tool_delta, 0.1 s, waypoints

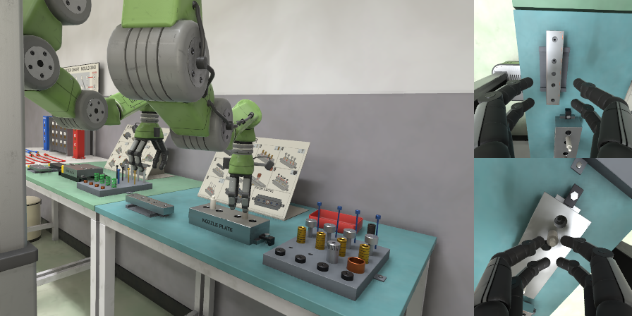R 21 237 858, 1 100 0, -12 0 -99, 23, tips 18 -20 146, 18 19 146, -18 12 144, -18 -12 144. L -293 170 1043, 0 100 0, 63 0 78, 60, tips 18 38 147, 18 -38 147, -18 -38 147, -18 38 147. Base. Camera 299, 1 12 99, 100 -6 0

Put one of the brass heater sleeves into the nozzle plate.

R503502469499500500504t500499500i500502500m500509503r500491503 L500500500500501501499t500500500i500500501m500500501r500500501 B500500500
